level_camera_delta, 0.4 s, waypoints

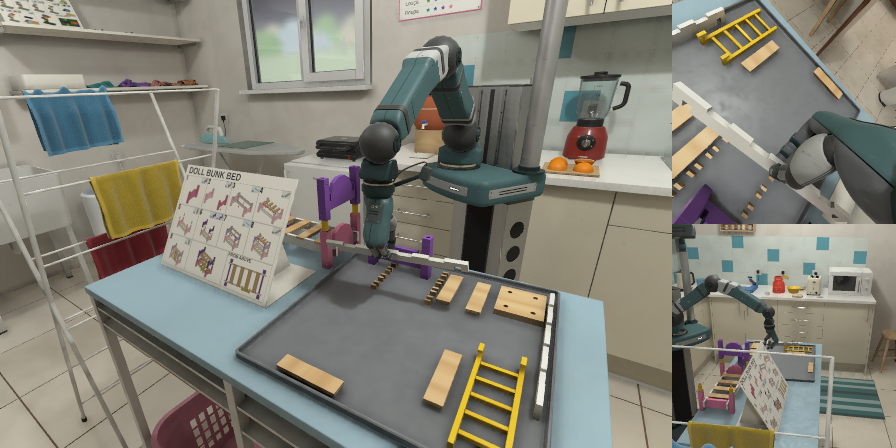R 101 338 669, 29 84 47, -44 55 -71, 0, tips 15 35 124, 17 53 126, 6 44 66. Base. Camera 462, -2 37 93, 100 4 0

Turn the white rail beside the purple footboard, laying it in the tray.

R472543446459498527500t501509497i502489496m500500500 B500500500
